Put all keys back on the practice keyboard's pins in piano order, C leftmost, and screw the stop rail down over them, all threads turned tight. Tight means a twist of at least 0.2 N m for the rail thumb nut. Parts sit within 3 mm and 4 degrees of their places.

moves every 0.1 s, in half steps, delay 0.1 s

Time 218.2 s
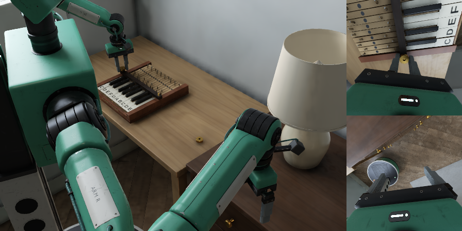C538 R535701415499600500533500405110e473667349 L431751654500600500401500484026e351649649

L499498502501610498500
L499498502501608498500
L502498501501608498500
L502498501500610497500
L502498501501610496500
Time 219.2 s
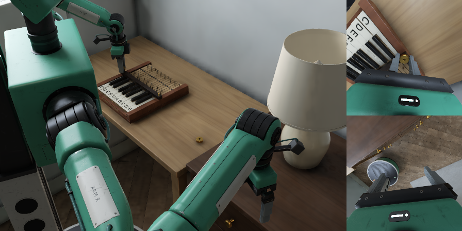C538 R535701415499600500533500405110e473667349 L431751654499600500521500598026e352648650

L501498498500610497500
L501498498500608497500e500504500
L501498498501610498500
L501498498501610498500
L500498497501608498500
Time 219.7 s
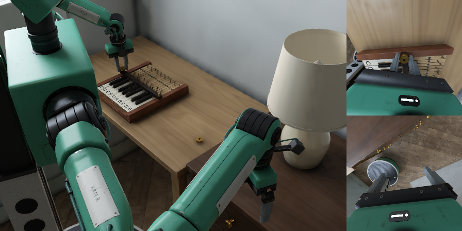C538 R535701415499600500533500405110e473667349 L431751654499600500595500532026e352648650

L500498497501610498500
L500498497500610497500
L500498497500610497500
L498498499501610498500e496504499
L498498499500602500500
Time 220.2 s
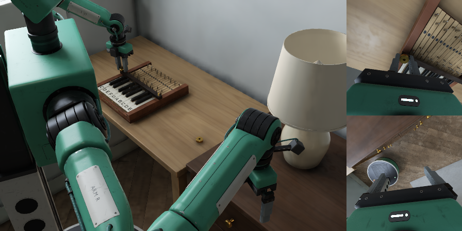C538 R535701415499600500533500405110e473666349 L431751654500600500569500428026e352648650

L498498499500566500500
hold
hold
hold
L498498499500484500510
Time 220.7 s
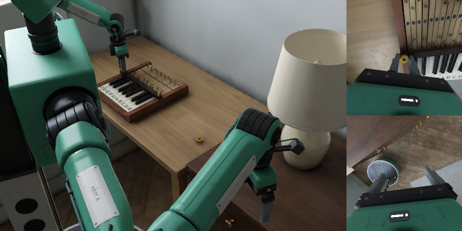C538 R535701415499600500533500405110e473666349 L431751654500600500537500407026e352648650

L498500499500462500507
L498500499500432500500
L498498499500406500500
L498498499500392500500
L497498500500390500500
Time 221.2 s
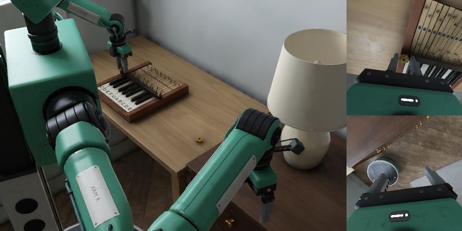C538 R535701415499600500533500405110e473667349 L431751654500600500582500443033e353648650

L498498499498392499500
L498498499498392499500
L498500499499390502500e494508501
L498500499499390502500
L500498500500390500500
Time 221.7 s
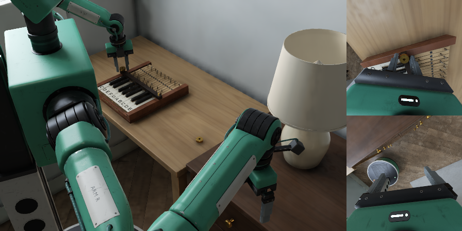C538 R535701415499600500533500405110e473666349 L431752654500600500591500541033e352649650

L497498500500390500500
L498498499500390500500
L498498499500392500500
L498500499500390500500
L498500499500390500500
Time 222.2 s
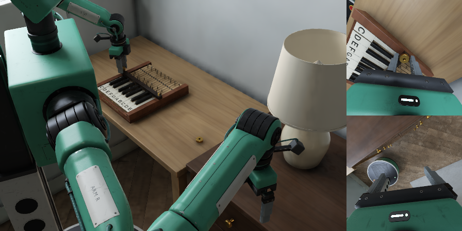C538 R535701415499600500533500405110e473666349 L431751654500600500523500597033e352648650

L500498500500390500500e497508500
L500498500500390500500
L498498499500390500500
L496500499499390502500
L497498500497392500500
